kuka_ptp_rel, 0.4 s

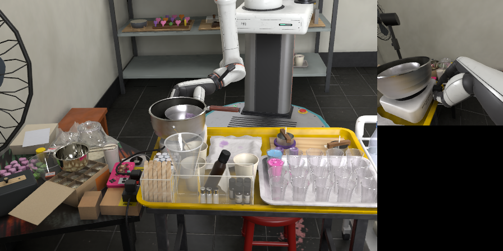R joints 11 73 119 57 -95 82, 593 -188 50, 75 -5 -66, 19 -94 29, 8, tips 23 45 177, 23 87 178, 9 62 98, -14 57 87, -30 57 78. Torso joints 418. Base. Camera 1780 274 661, -84 -31 -44, -32 95 -5

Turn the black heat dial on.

PTP_REL {A1 1.53, A2 -1.93, A3 1.06, A4 -4.32, A5 4.44, A6 -0.16}
GRIP(0.0)
SET_middle({middle_x 0.0, middle_y 0.5, middle_z -5.5})
SET_ring({ring_x -0.8, ring_y 1.6, ring_z -5.9})
SET_little({little_x -1.1, little_y 1.8, little_z -4.2})
